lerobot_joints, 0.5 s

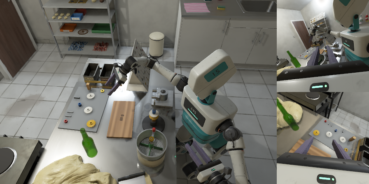R joints 117 64 -80 93 -102 89 36, 573 -407 262, 68 -10 -73, -15 -99 0, 85. L joints 49 58 1 98 -33 89 -47, 362 230 328, -5 -100 -7, -98 6 -18, 32. Torso joints 202. Base. Camera 781 549 1210, -29 -63 -72, -90 44 -3
{"right_j1.pos": 117.4, "right_j2.pos": 63.6, "right_j3.pos": -79.9, "right_j4.pos": 93.4, "right_j5.pos": -102.1, "right_j6.pos": 89.5, "right_j7.pos": 36.0, "right_grip.pos": 67, "left_j1.pos": 48.6, "left_j2.pos": 57.5, "left_j3.pos": 0.8, "left_j4.pos": 98.0, "left_j5.pos": -32.7, "left_j6.pos": 88.7, "left_j7.pos": -46.7, "left_grip.pos": 25, "t1.pos": 202.3, "forward.pos": 0.0, "left.pos": 0.0, "turn_left.pos": 0.0}

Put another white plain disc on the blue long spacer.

{"right_j1.pos": 107.0, "right_j2.pos": 55.2, "right_j3.pos": -86.8, "right_j4.pos": 79.9, "right_j5.pos": -116.4, "right_j6.pos": 79.3, "right_j7.pos": 48.1, "right_grip.pos": 67, "left_j1.pos": 48.5, "left_j2.pos": 57.5, "left_j3.pos": 0.9, "left_j4.pos": 98.0, "left_j5.pos": -32.7, "left_j6.pos": 88.8, "left_j7.pos": -46.7, "left_grip.pos": 25, "t1.pos": 202.6, "forward.pos": 0.0, "left.pos": 0.0, "turn_left.pos": 0.0}
